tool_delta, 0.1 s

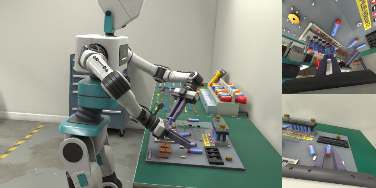R 233 503 1479, 88 48 0, -1 0 -100, 29. L 177 443 1693, -48 70 -53, 75 1 -67, 17. Base. Camera 554, 1 19 98, 100 -5 0

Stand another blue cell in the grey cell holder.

R493500504 L514500513500500500483
